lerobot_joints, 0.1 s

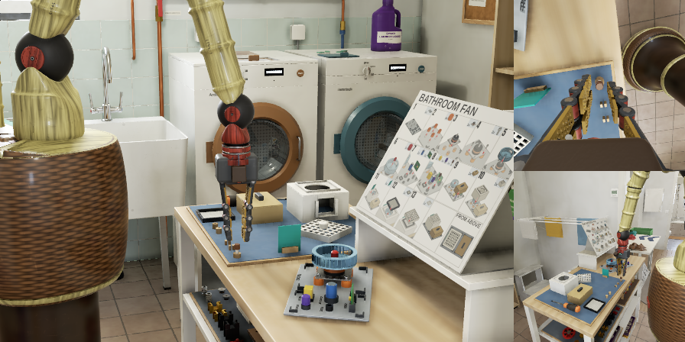R joints 48 17 47 100 0 16 71, 330 -331 75, 0 -1 -100, -88 48 -1, 24. Torso joints 396. Base. Camera -640 -1631 616, 60 76 -24, 78 -62 0
{"j1.pos": 48.0, "j2.pos": 17.5, "j3.pos": 46.9, "j4.pos": 99.6, "j5.pos": 0.0, "j6.pos": 15.5, "j7.pos": 70.7, "grip.pos": 19, "t1.pos": 396.2, "forward.pos": 0.0, "left.pos": 0.0, "turn_left.pos": 0.0}

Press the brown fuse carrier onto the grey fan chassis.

{"j1.pos": 48.1, "j2.pos": 17.5, "j3.pos": 46.8, "j4.pos": 99.5, "j5.pos": 0.7, "j6.pos": 15.6, "j7.pos": 70.0, "grip.pos": 19, "t1.pos": 396.2, "forward.pos": 0.0, "left.pos": 0.0, "turn_left.pos": 0.0}
